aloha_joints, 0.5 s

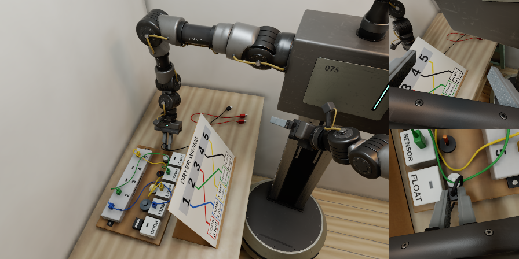R joints -13 96 -76 108 28 -8 79, 219 -591 93, 48 6 -87, 12 -99 0, 12. L joints 104 2 -118 132 0 -1 -138, 188 -128 387, -52 -69 -50, -40 72 -57, 110. Torso joints 933. Base. Camera 807 -136 1058, -57 -30 -77, -40 91 -6
[1.820, 0.028, -2.053, 2.305, -0.002, -0.026, -2.406, 1.00, -0.223, 1.669, -1.332, 1.888, 0.496, -0.143, 1.379, 0.11, 0.933, 0.000, 0.000, 0.000]

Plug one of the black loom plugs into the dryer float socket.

[1.820, 0.028, -2.053, 2.305, -0.002, -0.025, -2.406, 1.00, -0.206, 1.654, -1.309, 1.945, 0.462, -0.213, 1.354, 0.00, 0.933, 0.000, 0.000, 0.000]
